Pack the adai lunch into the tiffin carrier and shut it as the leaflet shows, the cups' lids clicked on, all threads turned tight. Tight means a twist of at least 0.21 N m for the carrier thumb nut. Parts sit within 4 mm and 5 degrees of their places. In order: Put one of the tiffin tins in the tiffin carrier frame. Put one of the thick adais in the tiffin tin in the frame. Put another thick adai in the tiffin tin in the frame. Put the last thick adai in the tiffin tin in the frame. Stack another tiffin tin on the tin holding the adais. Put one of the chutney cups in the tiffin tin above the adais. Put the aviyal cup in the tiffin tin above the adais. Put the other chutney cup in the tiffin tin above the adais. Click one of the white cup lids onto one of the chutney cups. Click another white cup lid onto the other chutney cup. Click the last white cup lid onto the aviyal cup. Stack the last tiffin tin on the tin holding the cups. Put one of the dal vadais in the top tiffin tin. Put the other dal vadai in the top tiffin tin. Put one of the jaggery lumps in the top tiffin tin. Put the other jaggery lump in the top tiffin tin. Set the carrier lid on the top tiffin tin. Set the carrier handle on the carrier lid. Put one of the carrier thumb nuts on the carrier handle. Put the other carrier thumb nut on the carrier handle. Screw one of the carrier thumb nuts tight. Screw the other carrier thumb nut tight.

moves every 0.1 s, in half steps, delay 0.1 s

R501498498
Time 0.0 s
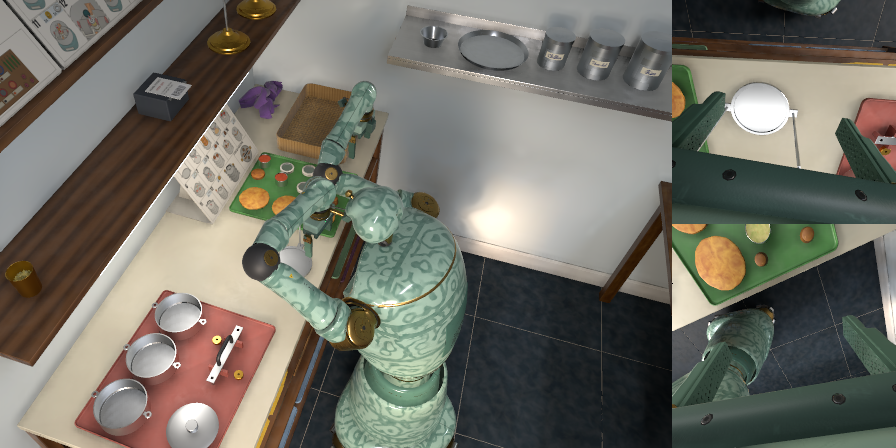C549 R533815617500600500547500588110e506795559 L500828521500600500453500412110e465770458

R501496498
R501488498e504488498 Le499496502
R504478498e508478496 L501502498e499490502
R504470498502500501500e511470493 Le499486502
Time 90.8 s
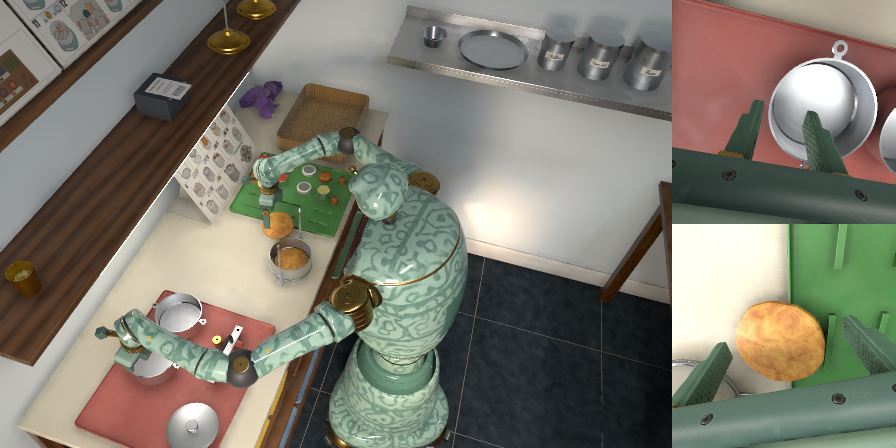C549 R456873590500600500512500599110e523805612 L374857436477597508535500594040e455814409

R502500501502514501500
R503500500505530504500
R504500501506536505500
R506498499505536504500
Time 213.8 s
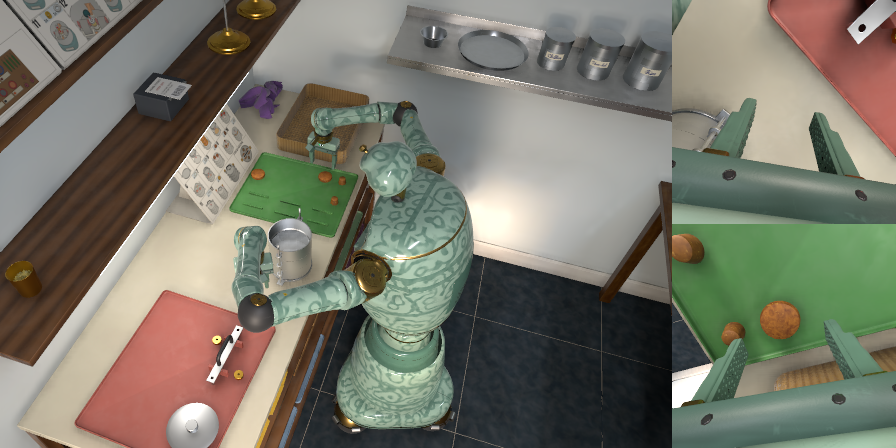C549 R503865648500600500407500537077e575808654 L453858500501600497403500476054e463787432

L499514486502462501500
R504510501 L499516486502462501500e504520483
R510530503 L499516489503462503500e504520485
R512542505 L500518490503462503500e505512488
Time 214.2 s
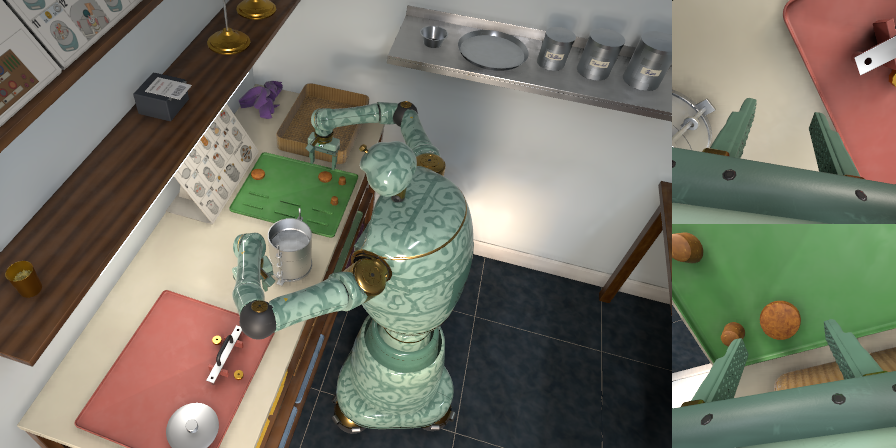C549 R504868649500600500407500537077e575809654 L452862497501600499416500446054e465791428

R513544506 L499520494502464501500
R509532505 L500516497502472501500
R506514502 L501506498502486501500
L501500498
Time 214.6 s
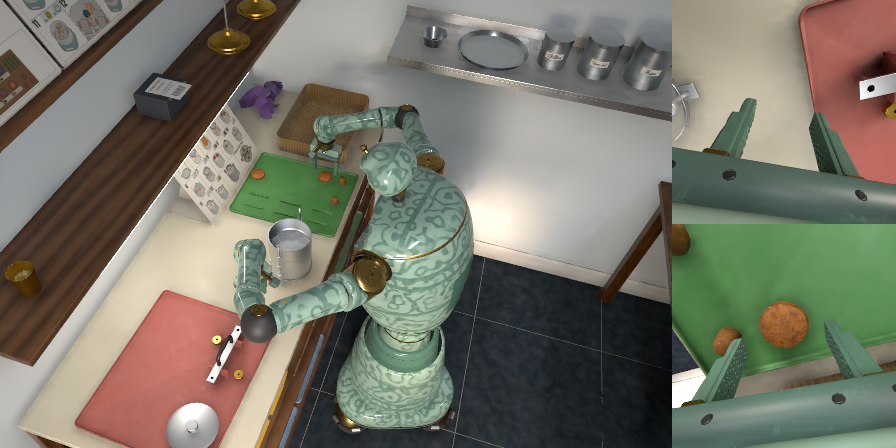C549 R505875650500600500407500537077e577812654 L452865496500600500428500431054e465792428

L501498498500500500500
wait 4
R502500501
hold
hold
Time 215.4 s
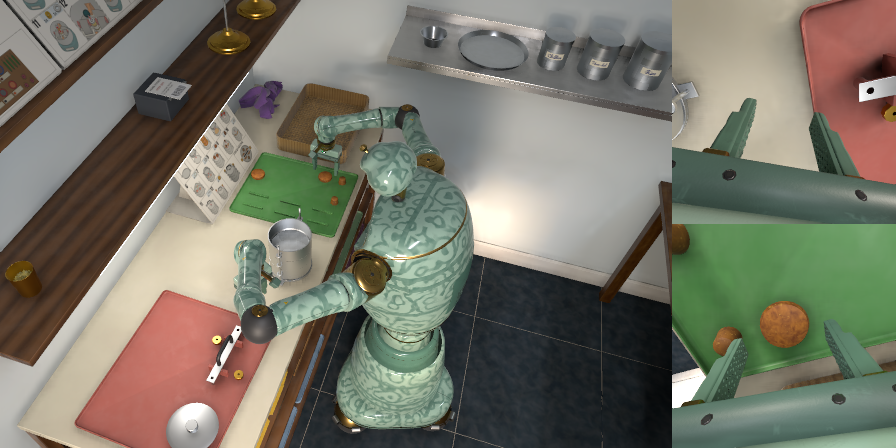C549 R506875650500600500407500537077e577812654 L452865496500600500428500430054e465792427

hold
R501516498499500502493
R500534500
R500540500 L500500500
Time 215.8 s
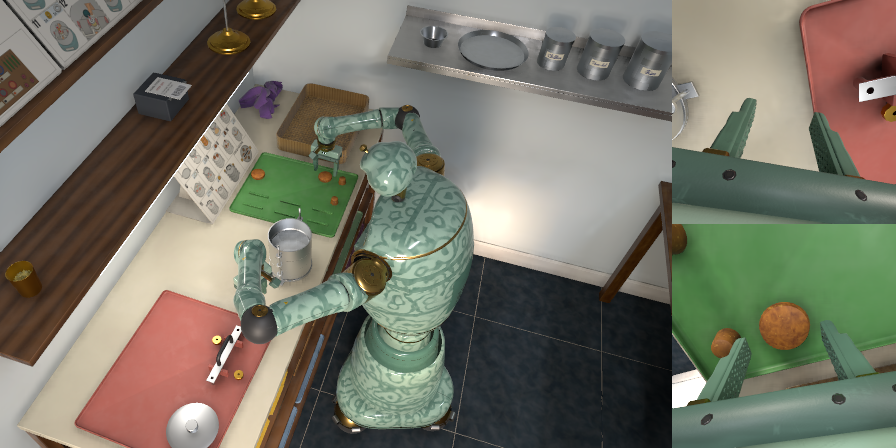C549 R506879650500600500407500537070e577814654 L452865496500600500428500430054e465792427

R498534499
R501522498
R501510498
R500502500
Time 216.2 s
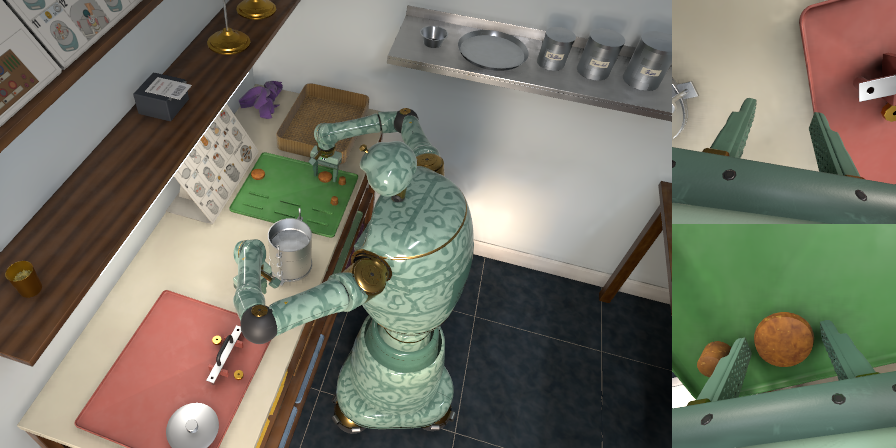C549 R506884650500600500407500537070e576816654 L452865496500600500428500430054e465792427

R500500500
hold
R503498500500500500481
hold
R500500500
